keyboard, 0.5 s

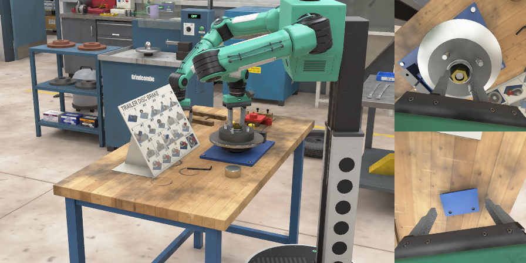R -88 769 2523, -1 100 -1, -100 -1 10, 104. L 167 674 2234, 0 100 -1, -93 0 -37, 43. Base. Camera 806, 0 30 95, 100 0 0

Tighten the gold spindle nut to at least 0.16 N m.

L> f2 q25
